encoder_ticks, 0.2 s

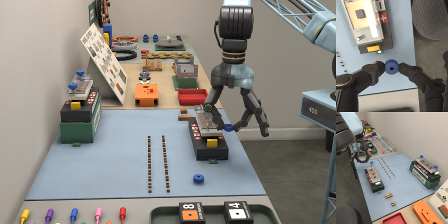R joints 79 62 97 138 -66 74 -89, 464 -64 122, 1 0 -100, -83 55 -1, 22, tips 0 -24 176, 30 100 175, 0 21 178, -30 97 175. Torso joints 477. Camera 1043 862 558, -37 -86 -35, -92 39 0
2945,2752,3157,3617,1301,2888,1038,22,0,-24,176,30,100,175,0,21,178,-30,97,175,477

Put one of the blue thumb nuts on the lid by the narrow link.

3035,2784,3192,3598,1305,2946,855,7,0,-12,172,30,99,175,0,4,172,-30,95,176,477
